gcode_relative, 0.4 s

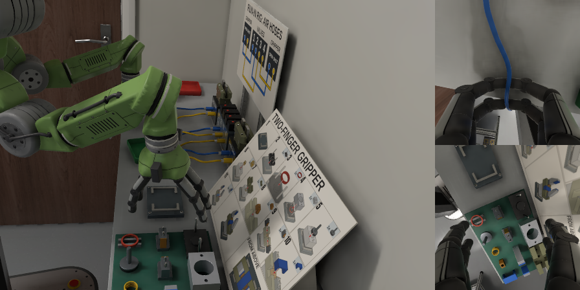R 358 -379 137, 15 4 -99, 85 -52 10, 126, tips 18 -74 147, 18 74 147, -18 74 147, -18 -74 147. L 378 251 15, 0 0 -100, 4 -100 0, 0, tips 19 4 131, 18 -5 131, -18 -8 128, -18 8 128. Base. Camera 185 -992 642, 34 80 -49, 94 -34 10

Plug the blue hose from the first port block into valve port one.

T2 G91 G1 X0.7 Y-0.7 Z39.6 A-0.1 B-0.1 C19.1 S0.0
